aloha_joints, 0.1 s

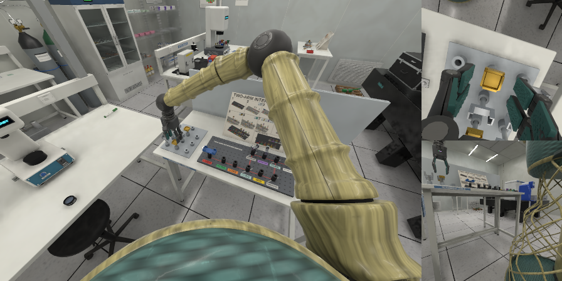R joints 114 3 50 86 -58 -57 -85, 762 138 974, 0 0 -100, 50 86 0, 62. Torso joints 707. Base. Camera 131 -9 1558, 70 -8 -71, -12 -99 0
[1.995, 0.056, 0.873, 1.504, -1.011, -1.003, -1.489, 0.55, 0.707, 0.000, 0.000, 0.000]

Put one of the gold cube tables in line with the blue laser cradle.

[1.994, 0.055, 0.871, 1.504, -1.013, -0.999, -1.487, 0.55, 0.707, 0.000, 0.000, 0.000]
